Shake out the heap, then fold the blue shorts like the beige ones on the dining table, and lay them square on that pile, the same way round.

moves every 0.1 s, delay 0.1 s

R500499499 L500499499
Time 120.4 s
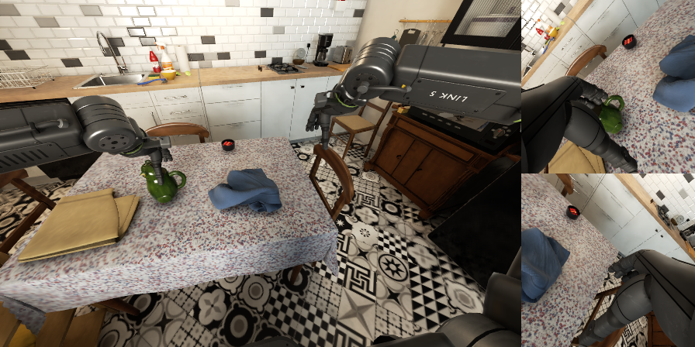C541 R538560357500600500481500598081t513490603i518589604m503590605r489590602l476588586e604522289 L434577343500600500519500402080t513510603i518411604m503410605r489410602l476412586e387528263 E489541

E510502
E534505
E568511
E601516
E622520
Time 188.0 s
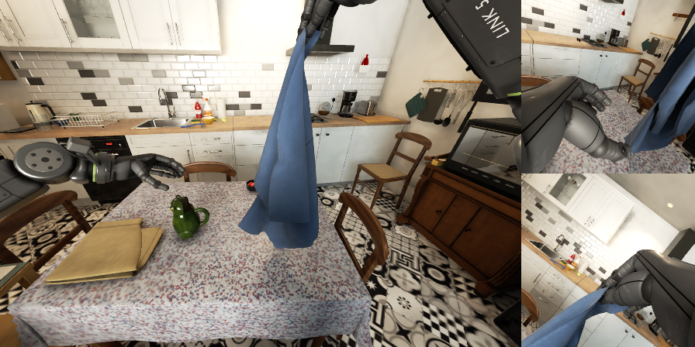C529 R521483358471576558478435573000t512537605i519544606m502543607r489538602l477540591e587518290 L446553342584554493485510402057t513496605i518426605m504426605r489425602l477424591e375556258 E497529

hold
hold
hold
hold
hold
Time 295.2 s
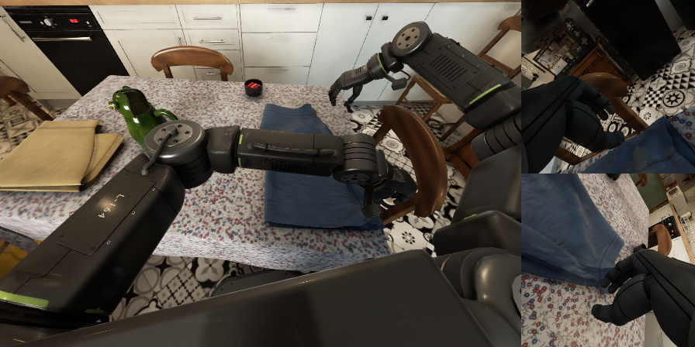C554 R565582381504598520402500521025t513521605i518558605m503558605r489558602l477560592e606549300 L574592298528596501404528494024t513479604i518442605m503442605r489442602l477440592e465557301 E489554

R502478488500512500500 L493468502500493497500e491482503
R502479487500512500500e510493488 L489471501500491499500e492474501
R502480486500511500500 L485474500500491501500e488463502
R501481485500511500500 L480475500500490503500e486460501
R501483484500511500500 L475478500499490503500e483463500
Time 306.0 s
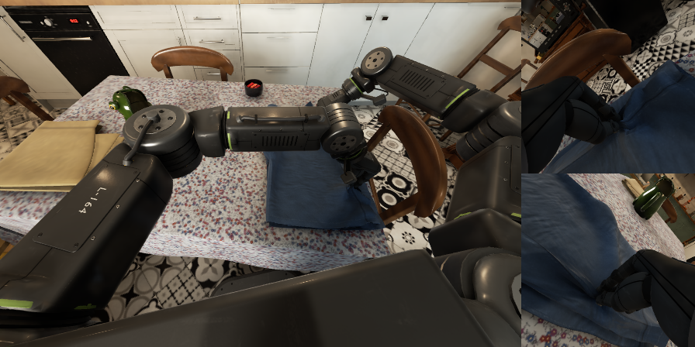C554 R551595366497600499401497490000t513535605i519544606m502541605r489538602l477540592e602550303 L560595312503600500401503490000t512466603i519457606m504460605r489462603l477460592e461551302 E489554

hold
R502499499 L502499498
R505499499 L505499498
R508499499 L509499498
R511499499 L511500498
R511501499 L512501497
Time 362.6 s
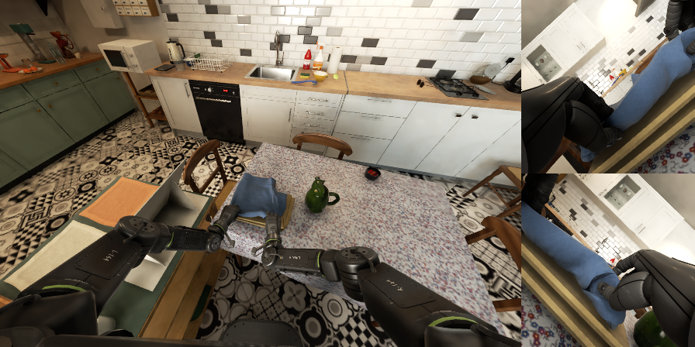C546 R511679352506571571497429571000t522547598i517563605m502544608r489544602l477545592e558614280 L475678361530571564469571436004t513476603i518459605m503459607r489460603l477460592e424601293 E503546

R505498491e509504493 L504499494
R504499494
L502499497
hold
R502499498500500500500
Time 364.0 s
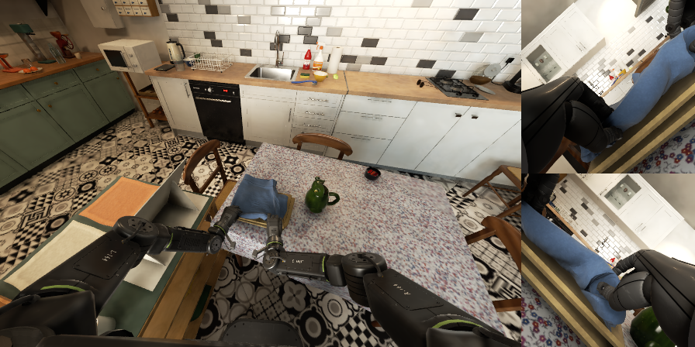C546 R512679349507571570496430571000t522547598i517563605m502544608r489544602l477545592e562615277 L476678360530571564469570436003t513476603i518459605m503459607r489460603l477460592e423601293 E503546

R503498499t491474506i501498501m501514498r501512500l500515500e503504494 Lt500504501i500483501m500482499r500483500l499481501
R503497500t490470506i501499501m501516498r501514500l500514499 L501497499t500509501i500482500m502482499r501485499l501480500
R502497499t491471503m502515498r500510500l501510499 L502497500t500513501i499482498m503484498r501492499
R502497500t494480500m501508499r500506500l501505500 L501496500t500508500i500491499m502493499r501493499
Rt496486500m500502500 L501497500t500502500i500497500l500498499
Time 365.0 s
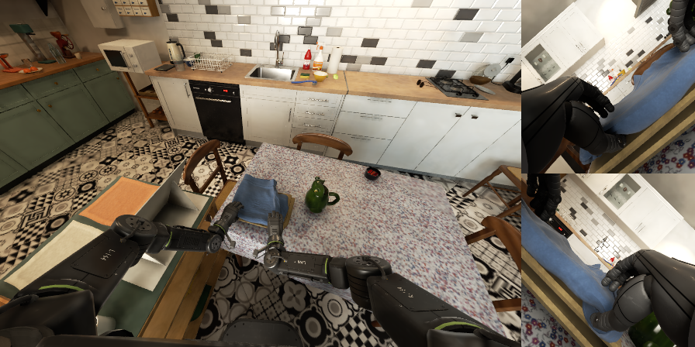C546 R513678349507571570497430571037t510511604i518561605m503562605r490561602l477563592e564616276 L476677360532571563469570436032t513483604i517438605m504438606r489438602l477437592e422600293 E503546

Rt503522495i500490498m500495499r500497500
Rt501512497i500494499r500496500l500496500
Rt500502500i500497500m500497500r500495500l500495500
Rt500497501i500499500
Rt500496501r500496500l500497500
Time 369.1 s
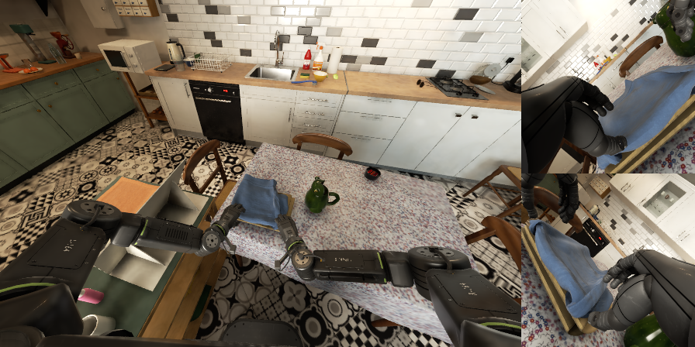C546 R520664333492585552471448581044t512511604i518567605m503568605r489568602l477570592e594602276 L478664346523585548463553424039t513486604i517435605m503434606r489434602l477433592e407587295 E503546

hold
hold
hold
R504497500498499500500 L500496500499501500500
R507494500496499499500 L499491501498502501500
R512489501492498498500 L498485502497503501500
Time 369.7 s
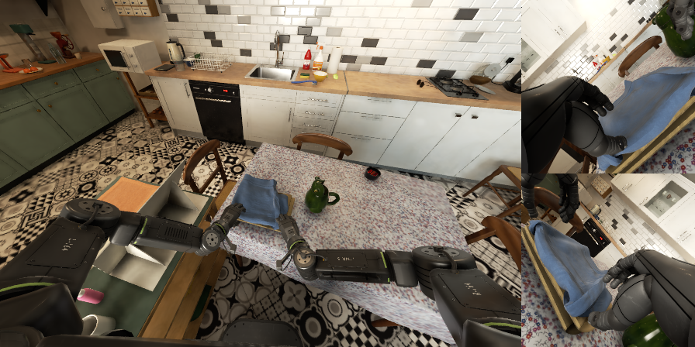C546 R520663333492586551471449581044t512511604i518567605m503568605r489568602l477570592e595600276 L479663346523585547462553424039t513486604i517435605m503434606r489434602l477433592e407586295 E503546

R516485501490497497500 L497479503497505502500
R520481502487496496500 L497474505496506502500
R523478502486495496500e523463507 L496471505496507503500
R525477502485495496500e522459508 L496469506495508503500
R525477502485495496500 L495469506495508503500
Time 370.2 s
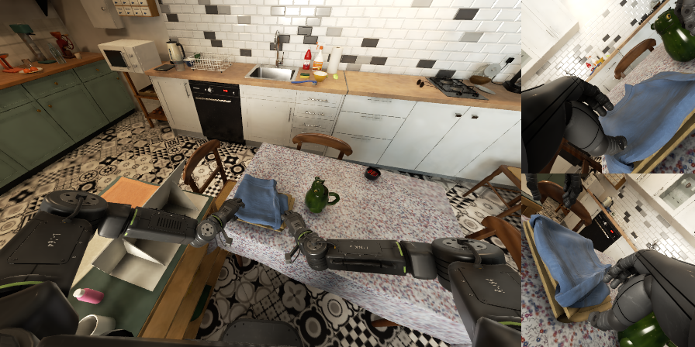C546 R527658334494592539466462586044t512511604i518567605m503568605r489568602l477570592e602592277 L478655347524588542456548424039t513486604i517435605m503434606r489434602l477433592e403578296 E503546

R524478501485495496500 L496470505495508502500
R522479501486496496500 L496472505496507502500
R518482501488497497500 L497477504497506502500
R514486501491498497500 L497482503
L498488501498503501500
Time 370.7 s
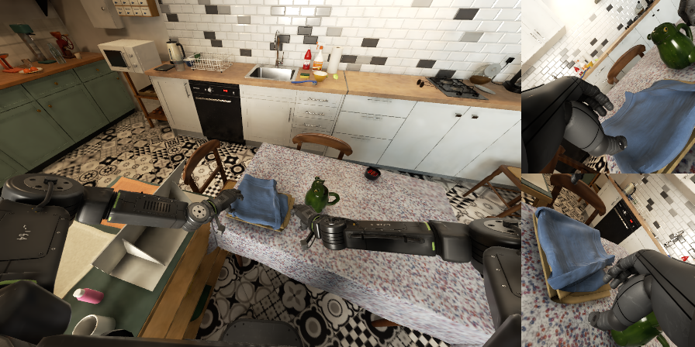C546 R536650334497598520459480589044t512511604i518567605m503568605r489568602l477570592e609577279 L476645349524591534447542426039t513486604i517435605m503434606r489434602l477433592e399567296 E503546

R504495499497499499500 L499493500
hold
hold
hold
hold
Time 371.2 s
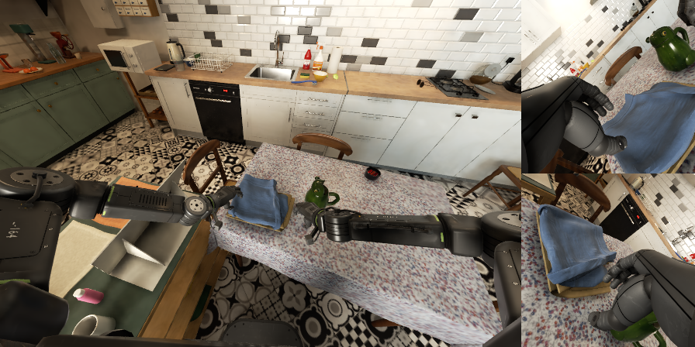C546 R538648334498599515457486589044t512511604i518567605m503568605r489568602l477570592e610573279 L476642350524592532445540427039t513486604i517435605m503434606r489434602l477433592e398564296 E503546

R499500500501498499500t500495500i500505500m500505500r500505500l500505500 L501503500t500494501i500506500m500506500r500506500l500506500
R497500500501495497500t500489500i500511500m500511500r500511500l500510498 L502506501t500488501i500512500m500512500r500511500l500512500
R494501501502492494500t500484500i500516500m500515500r500515500l500512496 L504511503500499500500t500488500i500512500m500512500r500512500l500512500
R492502501502489492500t500487500i500513500m500513500r500512499l500510496 L505516504499499501500t501489498i500506499m501504499r500507500l500507500
R489504502503487490500r500508499 L506520505t500498499i500503499m500503499r500501500l500501500
R488506502503485489500 L507522506499499501500t500493498i500505499m500503499r500501500l500501500
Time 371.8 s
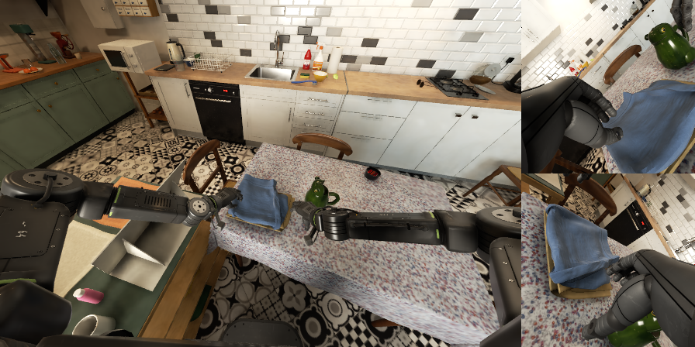C546 R536648334503599517449487585076t512495605i518585606m503583606r489583602l477582589e609572281 L477645351524592532445539426014t513473604i517447605m503445605r489446602l477445592e400566297 E503546

R487508502503484488500 L507524506499499501500t501484494i500510497m500507498
R486510502503483488500e481495520 L508524506498499501500t500499500i500499500m501500500r500502500
R486512503504483488500e479495521 L507524506t501493498i500503499m500502499
R485514504504483488500e478498520 L508524506498499501500t499510503i500495502m500498501
R485516503504483488500e476499520 L508525507499499502500
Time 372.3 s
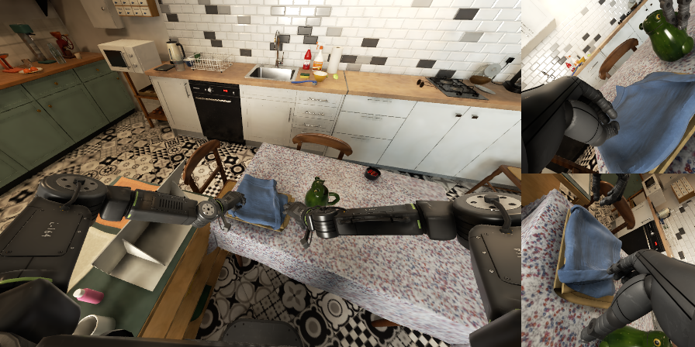C546 R531652336514596523430493571079t512494604i518585606m503585605r489586602l477584588e603571288 L479655354522593530445537425002t514465602i518451604m503449604r489447602l477446592e406572300 E503546

R485516503504483488500e475501519 L508525507499498502500
R485517503504483488500 L508525506t500504501
R484519503504483488500 L507524506499498501500
R484522503504482490500 L507524506498499501500
R484525503504481492500 L508524507498499501500
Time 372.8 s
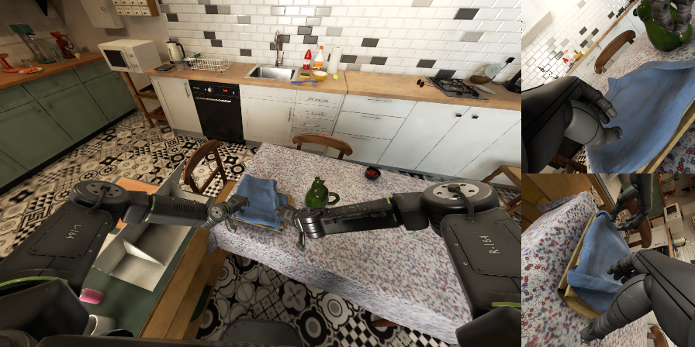C546 R526659338523592532415502553079t512494604i518585606m503585605r489586602l477584588e594571295 L482665357520594528446535423013t513474604i518448605m503448605r489447602l477446592e413579301 E503546

R485528503505481494500 L507523506
R486529503505483496500 L507521505499499501500
R488526502504486497500 L506517504
R490521501503489498500 L504513503499499501500
R494513500502493498500 L503508502
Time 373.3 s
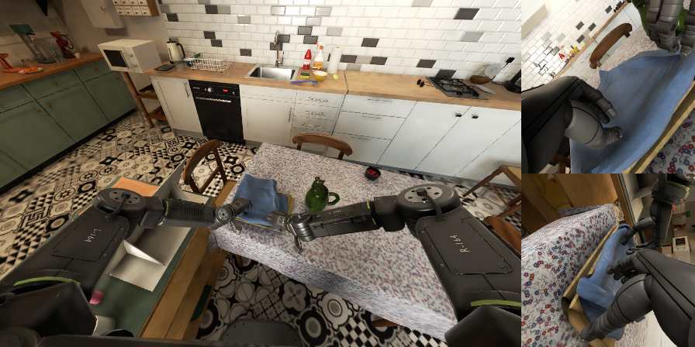C546 R520670340521588542406506533079t512494604i518585606m503585605r489586602l477584588e586577297 L485674359519595527446533422013t513474604i518448605m503448605r489447602l477446592e419586302 E503546

R497506500501496499500
R499502499
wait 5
R500500499
R500501499 L500501499
R500502499 L500502499
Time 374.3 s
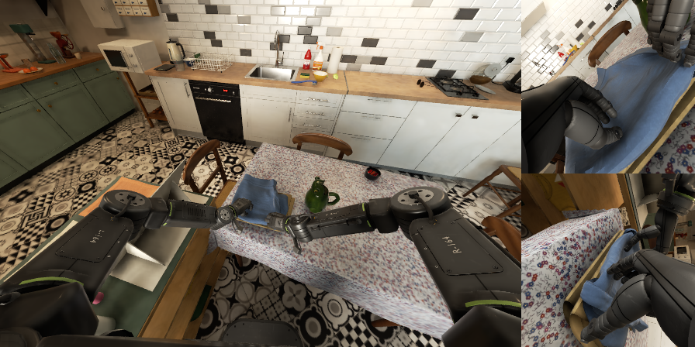C546 R519672340520587544404507529079t512494604i518585606m503585605r489586602l477584588e584579297 L486675360518595526447532421013t513474604i518448605m503448605r489447602l477446592e421587302 E503546

R500503499 L500504499
R500504499 L500505499
R500505499 L500507498
R500505499 L500507498
R500506499 L500507498500500501500
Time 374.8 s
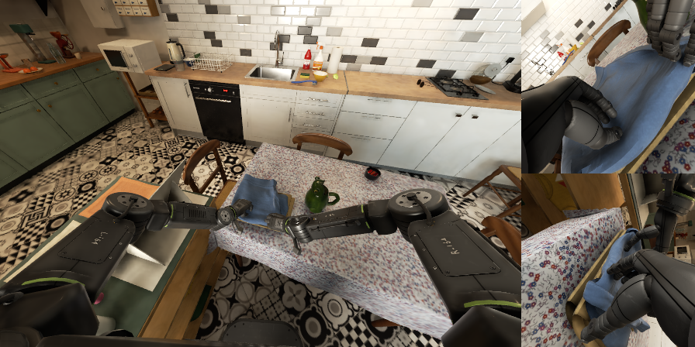C546 R519674340520587544404507529079t512494604i518585606m503585605r489586602l477584588e583581297 L486677360518595526447532422013t513474604i518448605m503448605r489447602l477446592e422589301 E503546

R500506499 L500507499
R500506499 L500507499
R500499499 L500499499t500502501
hold
Lt500504502
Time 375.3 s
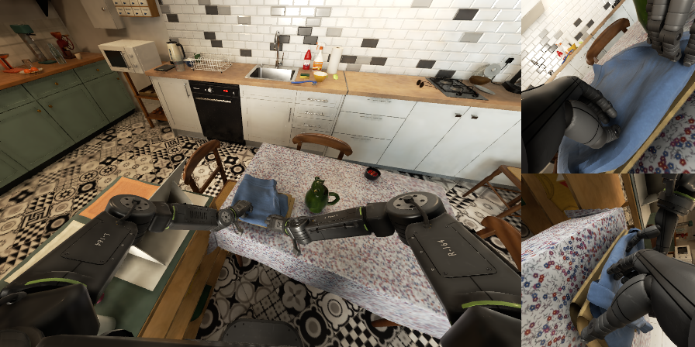C546 R519676340520587544404507528079t512494604i518585606m503585605r489586602l477584588e583583297 L485679360517595526446531421010t513471604i518448605m503448605r489447602l477446592e423590301 E503546

Lt500504501
Lt500504501
R500499499 Lt500504501
hold
Lt500504501
hold
R501501499
R503502498 Lt500505501
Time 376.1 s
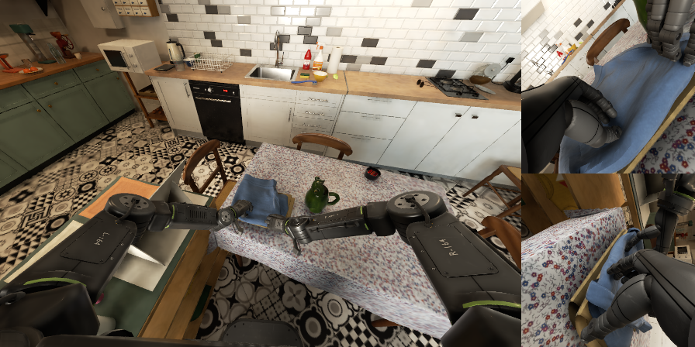C546 R519675340520587544404507529079t512494604i518585606m503585605r489586602l477584588e583582297 L485678360517595526446531421012t513473605i518448605m503448605r489447602l477446592e423590301 E503546

R505503498
R506503497
R507503497
R507503497
R508503497
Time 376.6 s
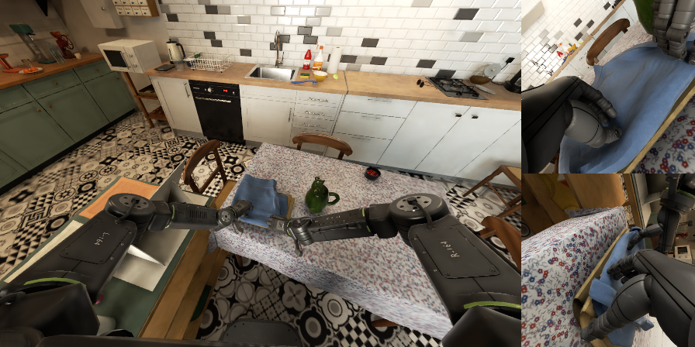C546 R521676340520587544404507528079t512494604i518585606m503585605r489586602l477584588e584583296 L485678360517595526446531422012t513473605i518448605m503448605r489447602l477446592e423590301 E503546

R508502497
R508501497 Lt500505500
R507500497 Lt500506500
R507500497
R508500497
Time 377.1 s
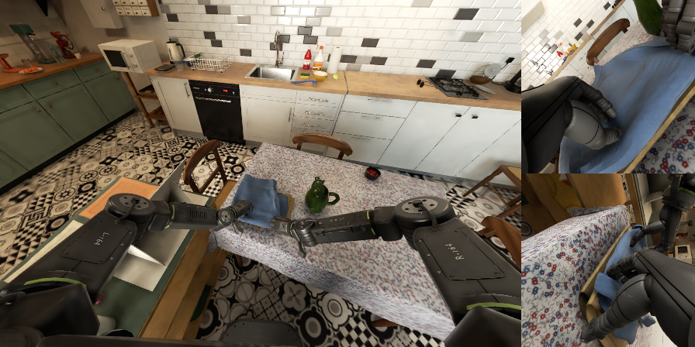C546 R524677339520587544404507528079t512494604i518585606m503585605r489586602l477584588e586584294 L485678360517595526446531422013t513474604i518448605m503448605r489447602l477446592e423590301 E503546

R508500497
R508500497
R508500497 Lt499504502
R508500497
R507500497
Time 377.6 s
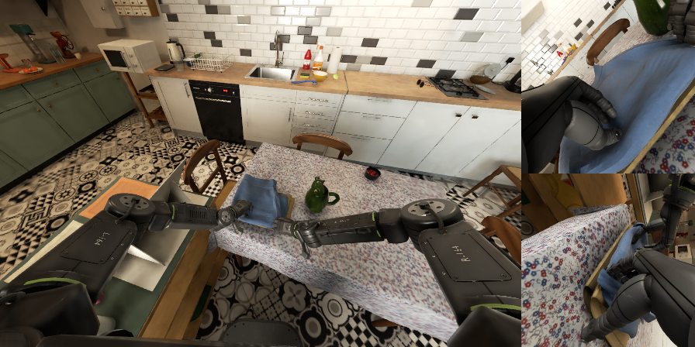C546 R527677338520587544404507529079t512494604i518585606m503585605r489586602l477584588e589584293 L485678360517595526446531422013t513474604i518448605m503448605r489447602l477446592e423590301 E503546

R507500497
R507499497
R508499497
R508499497 Lt500505501
R508500498
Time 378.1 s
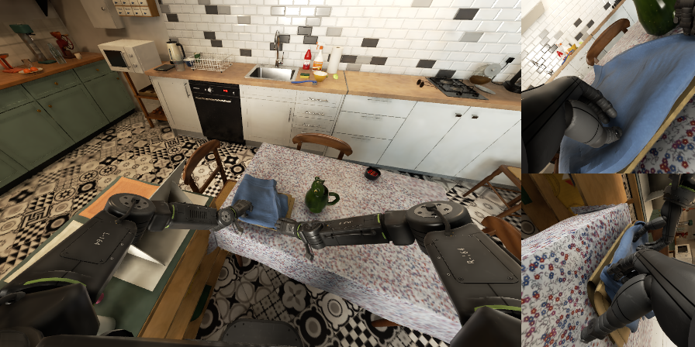C546 R530677337520587544404507529079t512494604i518585606m503586605r489586602l477584588e591583291 L485678360517595526446531422012t512473605i518448605m503448605r489447602l477446592e423590301 E503546

R507500498
R507500498
R505500498
Lt500505500
hold
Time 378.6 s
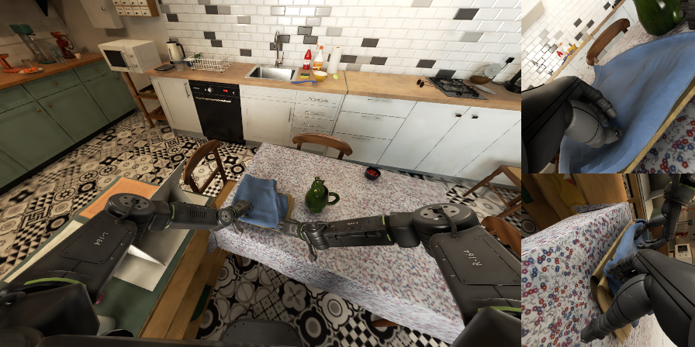C546 R532677337520587544404507528079t512494604i518585606m503585605r489586602l477584588e593583290 L485678360517595526446531422013t513474605i518448605m503448605r489447602l477446592e423590301 E503546

R501499499
hold
hold
hold
Lt500504501
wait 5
Lt500504502
hold
hold
hold
hold
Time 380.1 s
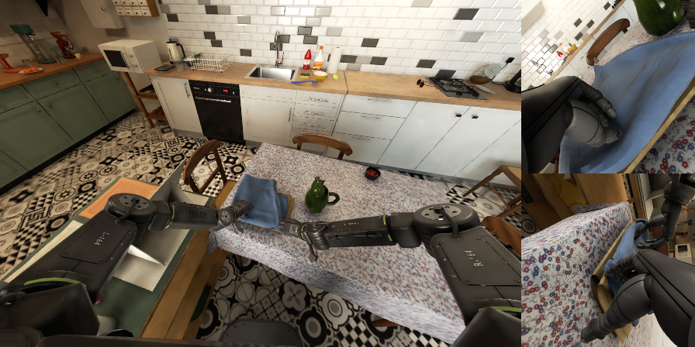C546 R533677337520587544404507529079t512494604i518585606m503585605r489586602l477584588e594583290 L485678360517595526446531421012t513473605i518448605m503448605r489447602l477446592e423590301 E503546

hold
Lt500504500
hold
hold
hold
hold
hold
hold
hold
hold
hold
hold
Lt499504501
hold
hold
hold
hold
hold
hold
Lt500505500
hold
hold
Lt500504501
hold
hold
hold
hold
hold
hold
hold
hold
hold
hold
Lt500504502
hold
hold
Lt500504501
hold
hold
hold
Lt500504500
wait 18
R499499499500500501500i500501500r500498500l500499500
R499495500t500506500i500496500m500494500r500493500l500495502
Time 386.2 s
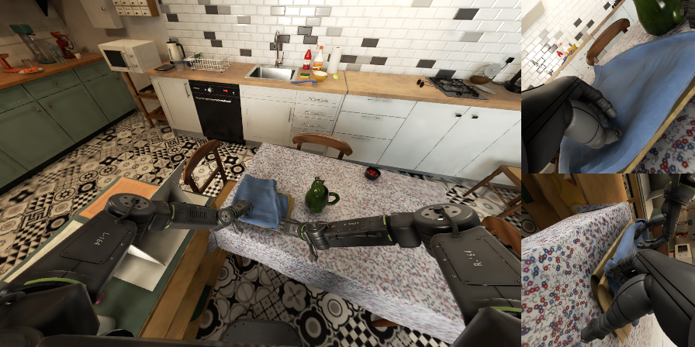C546 R533677337520587544404507529079t512494604i518585606m503585605r489586602l477584588e594583290 L485678360517595526446531422013t513474604i518448605m503448605r489447602l477446592e423590301 E503546

R499490501499499502500t500512500i500490500m500489500r500488500l500490504
R499485504498498502500t500511500m500488500r500487500l500488503
R497482506497497503500t500510500m500488500r500489500l500495501
R494482510496496503500t500504500i500494499m500495500r500495500l500498499
R490484512495494504500t500505500i500497500m500495500r500497500
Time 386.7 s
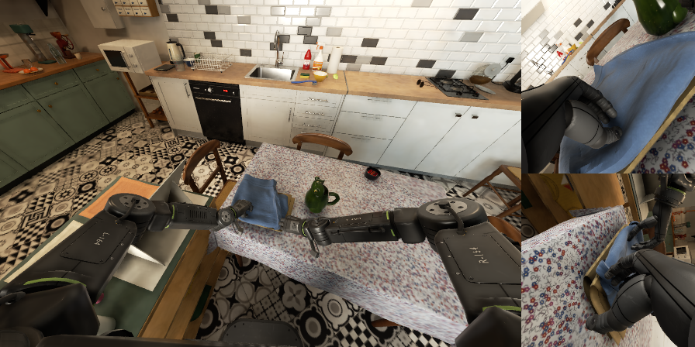C546 R532673338516589543404505526053t512507605i518575606m503571605r489570602l478569593e595580291 L485678360517595526446531422013t513474604i518448605m503448605r489447602l477446592e423590301 E503546

R485487516494494504500i500496500
R481490518494493504500t500499500i500499500m500499500l499500499
R477492520495494504500t501508499i500495499m500497499
R475494520495494504500t500501500i500499500m500499500
R477495518496495503500t500505500i500498500m500498500
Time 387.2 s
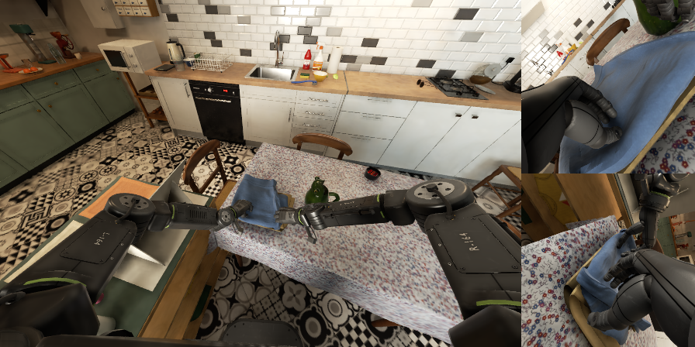C546 R526669344508592537402501518043t513512604i518569605m503567605r489568602l477569591e589573297 L485678360517595526446531421013t513474604i518448605m503448605r489447602l477446592e423590301 E503546

R481497515497496502500t500498500m500501500
R488498510
R493499505499499501500i500499500
R497499501
hold
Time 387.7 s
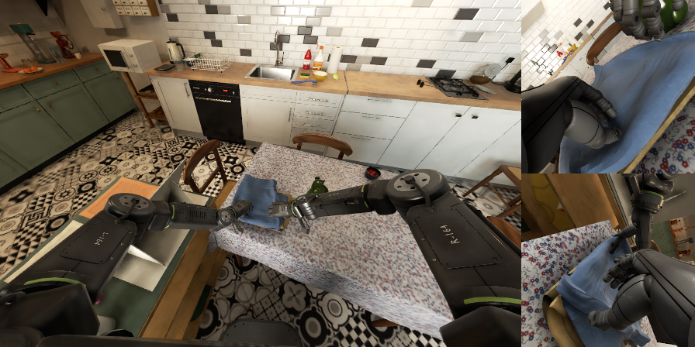C546 R520668349504594534401500514044t513511604i518568605m503568605r489568602l477569591e580571302 L486678360517595526446531421013t513474604i518448605m503448605r489447602l477446592e423590301 E503546

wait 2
Lt499504500
R500502499
R501505499
R501510499 Lt499504501
R501513499
R500515498500500499500
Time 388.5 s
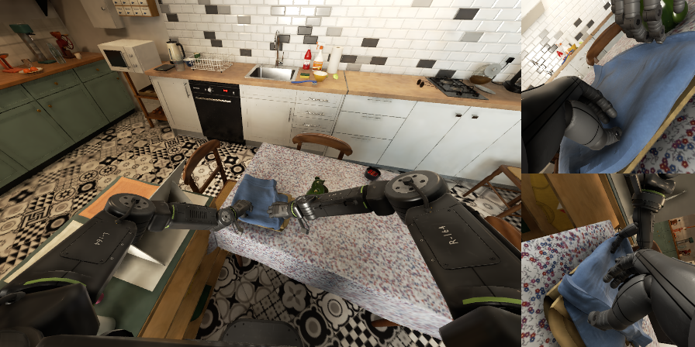C546 R520670349504594534401499514044t513511604i518568605m503568605r489568602l477569591e580573302 L485678360517595526446531422013t512474604i518448605m503448605r489447602l477446592e423590301 E503546

R500516498
R500514499 Lt500504501
R500511499
hold
R501503499
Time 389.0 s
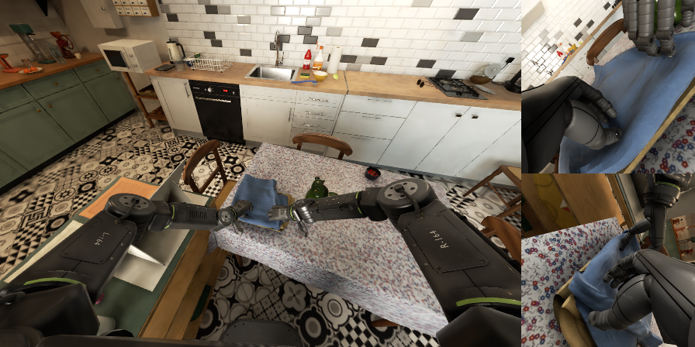C546 R520675349505594534401500514044t513511604i518568605m503568605r489568602l477569591e578578301 L485678360517595526446531421013t513474604i518448605m503448605r489447602l477446592e423590301 E503546

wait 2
Lt500503501
hold
Rt500503500i500497500m500497500r500497500l500496500
Rt500505500i500495500m500495500r500495500l500494500
Ri500495500l500494500
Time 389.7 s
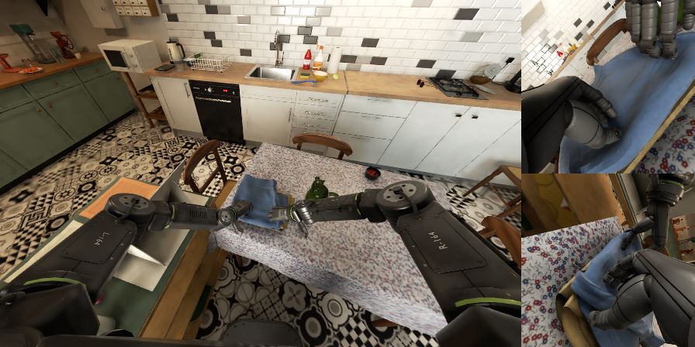C546 R520676349505594534401500514042t513512604i518567605m503566605r489567602l476567591e578578301 L485678360517595526446531422012t513473604i518448605m503448605r489447602l477446592e423590301 E503546

Rt500504500i500495500m500495500r500495500l500494500
Rt500504500i500495500m500495500r500495500l500494500
Rt500504500i500494500m500495500r500495500l500494500
Rt500504500i500494500m500495500r500496500l501494500
Rt500504500i500494500m500495500r500495500l501495500
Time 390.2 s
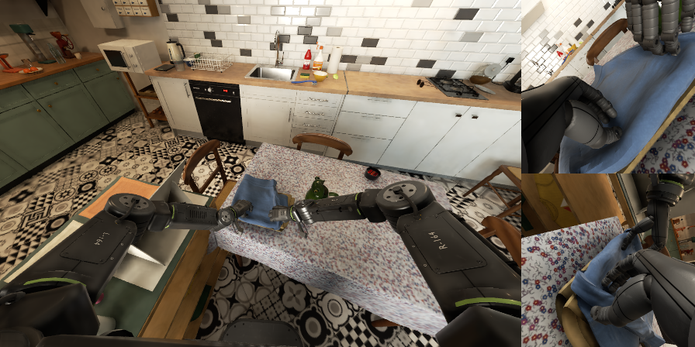C546 R520676349505594534401500514028t513519605i518560606m503559605r489559602l476558591e578578301 L485678360517595526446531422012t513473604i518448605m503448605r489447602l477446592e423590301 E503546

Rt500504500i500494500m500495500r500496500l500495500
Rt500504500i500493500m500495500r500496500l500496500
Rt500505500i500493499m500495500r500496500l500496500
Rt500505500i500492499m500495500r500496500l500496500
Rt500505500i500493499m500495500r500495500l500496500
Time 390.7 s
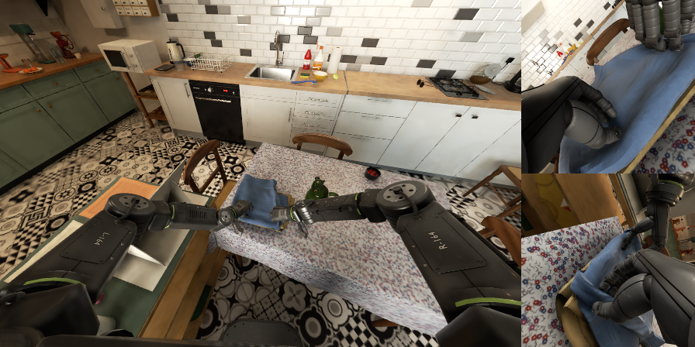C546 R520676349505594534401500514014t513525605i518551606m503551605r489553602l477551591e578578301 L485678360517595526446531422012t513473604i518448605m503448605r489447602l477446592e423590301 E503546

Rt499505500m500495500r500495500l500496500
Rt499505500i500495500m500495500r500495500l500495500
Rt500505500i500496500m500495500r500495500l500495500 Lt499504501
Rt500505500i500495500m500495500r500495500l500495500
Rt500506500i500494499m500494500r500495500l500495500
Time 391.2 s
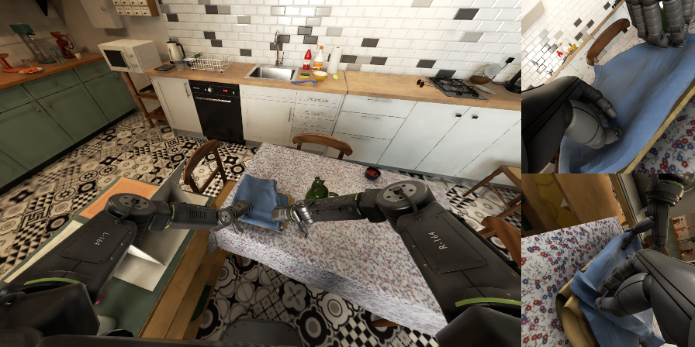C546 R520676349505594534401500514001t513531605i518545606m503544606r489546602l476544592e578578301 L485678360517595526446531421012t513473604i518448605m503448605r489447602l477446592e423590301 E503546

Rt500507499i500493498m500494499r500495500
Rt500509499r500495500
Rt500509498i499495498m501497499
Rt501515495i498492497m501496498
Rt502521493i498488495m501493497
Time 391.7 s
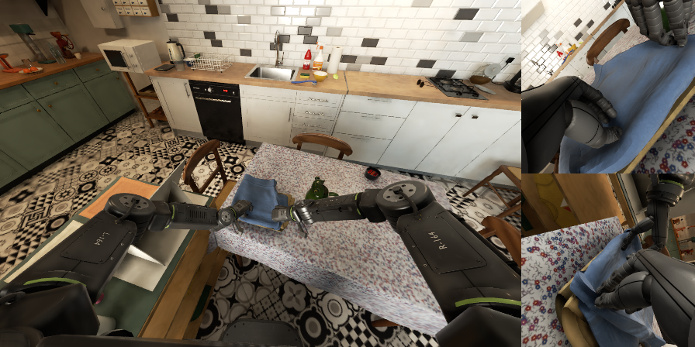C546 R520676349505594534401500514000t512532606i518543606m503541606r489539602l476540592e578578301 L486678360517595526446531421012t513473605i518448605m503448605r489447602l477446592e423590301 E503546

Rt502523492i498487495
hold
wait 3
R501499499501499501500
R502499499501498502500
R504499498501498505500 Lt498504501
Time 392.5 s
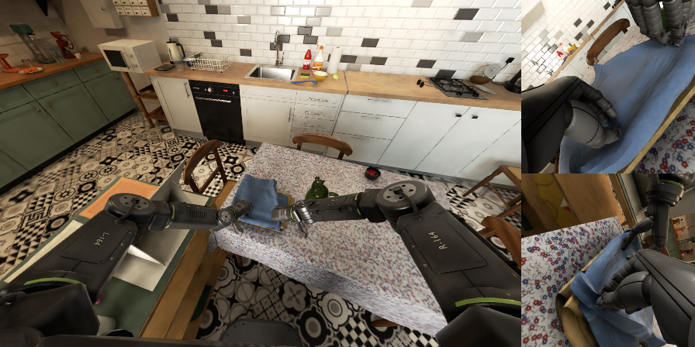C546 R520676349505594534401500514000t511533606i514543606m502540607r489538602l476540592e578579300 L486678360517595526446531421012t513473605i518448605m503448605r489447602l477446592e423590301 E503546

R506498498501497507500
R508498498501497509500
R510498498502496510500
R511499498502496511500
R511499498502496511500
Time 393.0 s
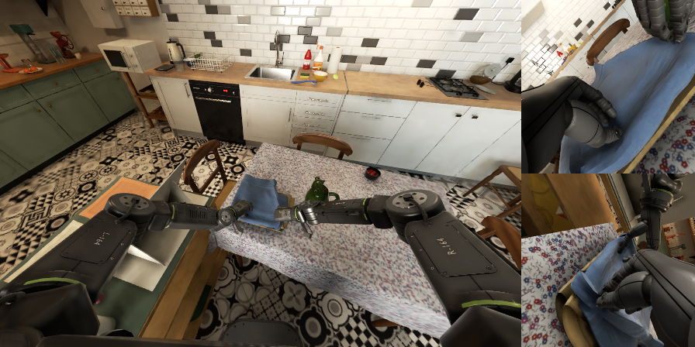C546 R521676349495594535401491510000t511533606i514543606m502540607r489538602l476540592e583582297 L486678360518595526446531421012t513473605i518448605m503448605r489447602l477446592e423590301 E503546

R511500498502496510500 Lt498505500
R511501498501496510500
R511502498501496510500 Lt497506500
R500499499500500500500 L500499499t496506501
hold
